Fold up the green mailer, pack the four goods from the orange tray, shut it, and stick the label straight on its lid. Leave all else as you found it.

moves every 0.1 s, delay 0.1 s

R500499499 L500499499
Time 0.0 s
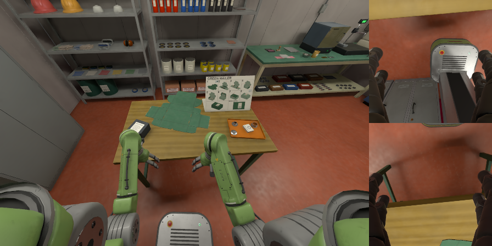C549 R531669314500600500400500502126t518426647i518574647m482574647r482426647e549623242 L443674322500600500600500498126t518574647i518426647m482426647r482574647e450630247

R500497499 L500497499
R500490499e500491500 L500490499e500491500
R500484499e500484500 L500484499e500484500
R500482499e500481500 L500482499e500481500
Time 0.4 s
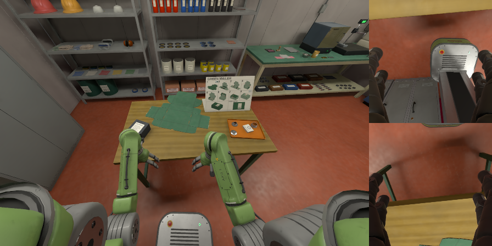C549 R531668314500600500400500502126t518426647i518574647m482574647r482426647e549622242 L442673322500600500600500498126t518574647i518426647m482426647r482574647e450629247

R500488499e500487500 L500488499e500487500
hold
hold
hold
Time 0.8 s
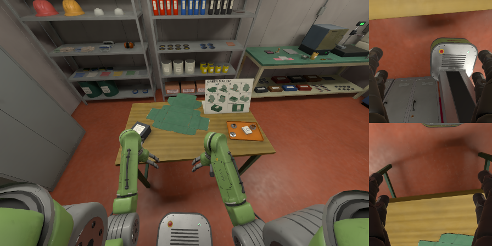C549 R531669314500600500400500502126t518426647i518574647m482574647r482426647e549622242 L442674322500600500600500498126t518574647i518426647m482426647r482574647e450630248

hold
hold
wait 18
R502500500t500505500i500495500m500495500r500505500 L502499499500507500500t500495500i500505500m500505500r500495500
R504500502t500510500i500490500m500490500r500510500 L503498500500516500500t500489500i500511500m500511500r500489500
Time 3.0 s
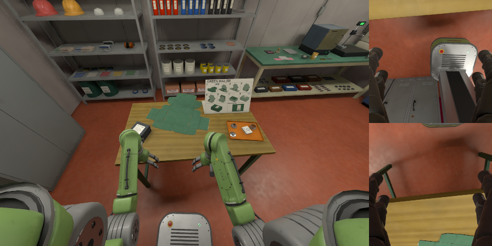C549 R531669314500600500400500502126t518426647i518574647m482574647r482426647e549622242 L442674322500600500600500497126t518574647i518426647m482426647r482574647e450630247

R506500504t500511500i500489500m500489500r500511500 L504498501500525500500t500488500i500512500m500512500r500488500
R507500506t500510500i500489500m500489500r500511500 L505499501500532500500t500490500i500511500m500511500r500489500
R507500507t500507500i500489500m500489500r500511500 L506499501500535500500t500493500i500511500m500511500r500489500
R507500507t500506500i500489500m500489500r500511500 L506498501501536500500t500495500i500511500m500511500r500489500
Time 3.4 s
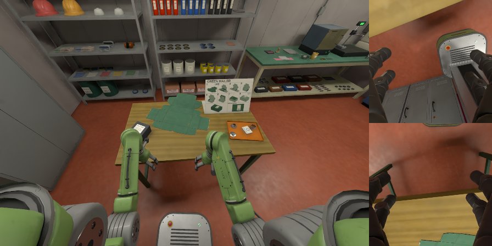C549 R533669317500600500400500502104t518440647i518560647m482560647r482440647e549622244 L444674322500600500591500459104t518560647i518440647m482440647r482560647e450631248

R507500506t500505500i500489500m500489500r500511500 L506498501500536500500t500495500i500511500m500511500r500489500
R507500506t500506499i500489499m500489499r500511499 L506498501500536500500t500494500i500511499m500511499r500489499
R507501506t500507500i500489495m500489495r500511495 L506497501500536499500t500493500i500511494m500511494r500489494e500499502
R508501507t500508500i500489490m500489490r500511490 L506498501500536500500t500492499i500512489m500512489r500488489e500497501
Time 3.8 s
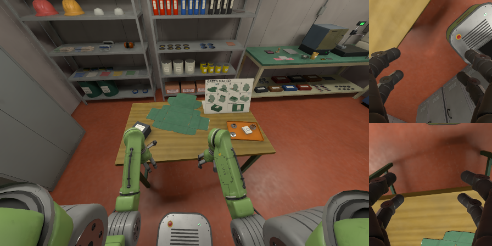C549 R536669320500600500400500502083t518447647i518546646m482546646r482454646e549622246 L447673323500600500559500419083t518553647i518454646m482454646r482546646e451632249

R507500507t500509499i500487485m500487485r500513485 L506498501500536500500t500491498i500513485m500513485r500487485e500497503
R507500507t500509495i500489488m500489488r500511488 L505498501500536500500t500491495i500511489m500511489r500489489e500500503
R508500507t500509491i500489493m500489493r500511493 L505498501500536500500t500491492i500511494m500511494r500489494e500499503
R508500506t500509489i500490498m500490498r500510498 L506498501500536500500t500491488i500510498m500510498r500490498e500499503
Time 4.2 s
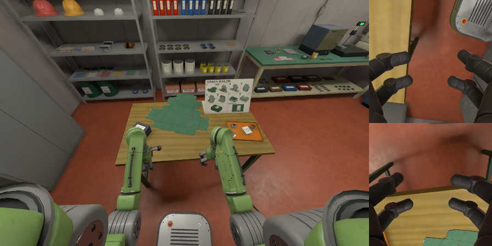C549 R539670323500600500400500502056t518459644i518530632m482530632r482470632e549623249 L449673324500600500511500401055t518541643i518470631m482470631r482530631e451632250

R507500506t500511489i500489500m500489500r500511500e500501503 L506498502500536500500t500489489i500511500m500511500r500489500e500496502
R507500506t500510492i500495500m500495500r500505500 L505498502500536500500t500490493i500505500m500505500r500495500
R507500507t500508496i500495500m500495500r500505500 L505498502500536500500t500492496i500505500m500505500r500495500
R507500507t500508499 L505498502500536500500t500492499r500498500
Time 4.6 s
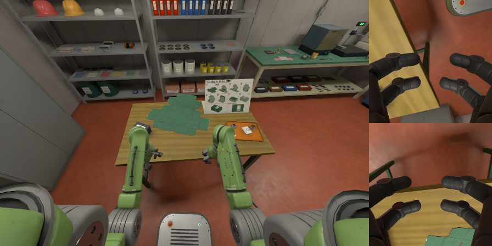C549 R542671326500600500400500502033t518472631i518521631m482521631r482479631e549623251 L451673325500600500460500408033t518528631i518480631m482480631r482520631e451632252

R507500507t500506500 L505498501500536499500t500494500i500502500m500502500
R507500507t500505500 L505498501500536499500t500495500
R507501506t500505500 L506498502500536500500t500495500
R507500506t500501499i500497499m500497499r500503499 L505498502500537500500t500498498i500504498m500504498r500495498
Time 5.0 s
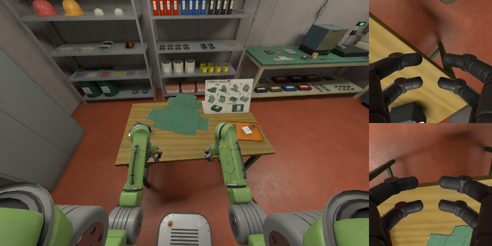C549 R545671329500600500400500502023t518479631i518518631m482518631r482482631e549623254 L453672326500600500419500441023t518521631i518482631m482482631r482518631e451633253

R508500506t500504498i500493497m500493497r500507497 L505498502500536500500t500498500i500500499m500500499r500499500
R507500507t500501500i500501500m500501500r500499500 L505498502500534500500t500499500i500499500m500499500
R506500505i500502501m500502501r500498501 L504498501500529500500i500498501m500498501r500502501
R504499504 L503499501500521500500
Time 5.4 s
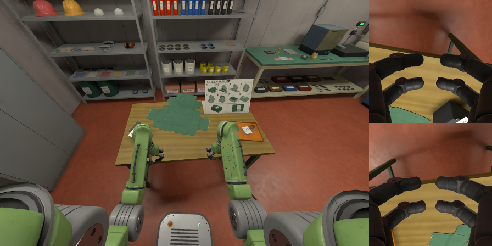C549 R548672332500600500400500502017t518482630i518515630m482515630r482485630e549623257 L456672327500600499401500487020t518518631i518483630m482483630r482517630e451634255

R502500501 L502499500500511500500
hold
hold
hold
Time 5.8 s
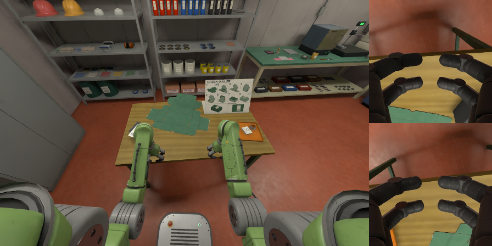C549 R549672333500600500400500502019t518482631i518517631m482517631r482483631e549623257 L456671328500600499400500502020t518518631i518482630m482482630r482518631e452635255

hold
hold
R500499498 L499499498
hold
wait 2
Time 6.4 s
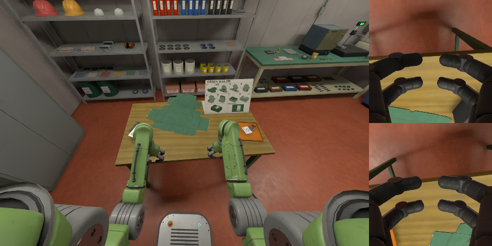C549 R549672333500600500400500502019t518482631i518517631m482517631r482483631e549623257 L456671327500600499400500501020t518518631i518482630m482482630r482518631e451634255

hold
B504503498
B512507495
B521512492
B529517489
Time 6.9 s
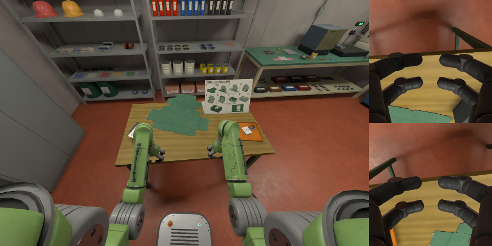C549 R548671334500600500400500502019t518482631i518517631m482517631r482483631e548623261 L456671328500600500400500501020t518518631i518482630m482482630r482518631e450635259

B537522486
B544526483
B550529480
B554531478
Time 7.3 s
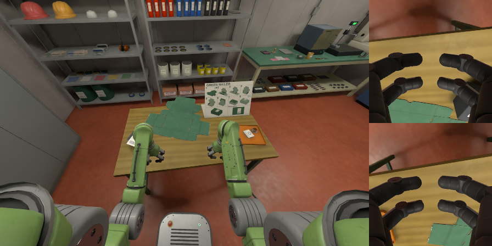C549 R549672333500600500400500502019t518482631i518517631m482517631r482483631e548623260 L456671328500600500400500501020t518518631i518482630m482482630r482518631e450635259

B558533477
B559534477
B560534476
B560534476
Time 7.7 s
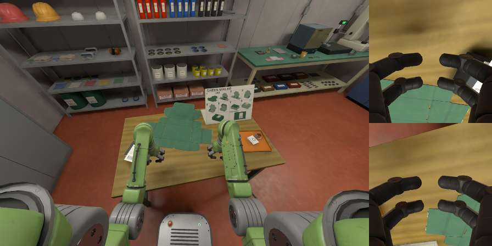C549 R549672333500600500400500502019t518482631i518517631m482517631r482483631e548623260 L456671328500600499400500501020t518518631i518482630m482482630r482518631e450634259

B558533477
B554531479
L501499498 B549528481
B544526483
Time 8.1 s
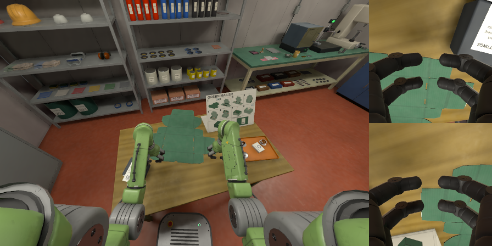C550 R549672332500600500400500502019t518482631i518517631m482517631r482483631e549623258 L456672327500600499400500501020t518518631i518482630m482482630r482518631e451634257

B538522485
B530518488
B521513491
B513508495
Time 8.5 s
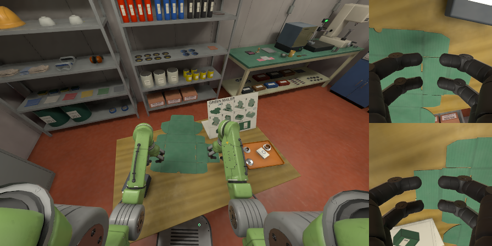C550 R549672332500600500400500502019t518482631i518517631m482517631r482483631e550623255 L456672326500600499400500501020t518518631i518482630m482482630r482518631e452634253

hold
hold
hold
hold
